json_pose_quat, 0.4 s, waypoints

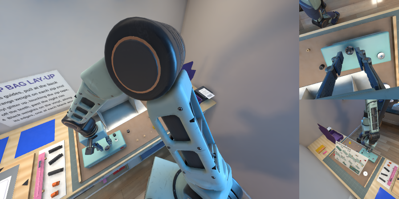R 86 445 936, -4 -4 -100, -75 66 0, 38. Base. Camera -6 159 1525, 63 19 -75, 29 -96 0
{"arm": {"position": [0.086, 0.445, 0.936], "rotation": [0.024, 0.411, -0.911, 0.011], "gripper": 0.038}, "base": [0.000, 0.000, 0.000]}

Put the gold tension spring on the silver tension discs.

{"arm": {"position": [0.212, 0.422, 1.035], "rotation": [0.013, 0.547, -0.837, 0.006], "gripper": 0.032}}
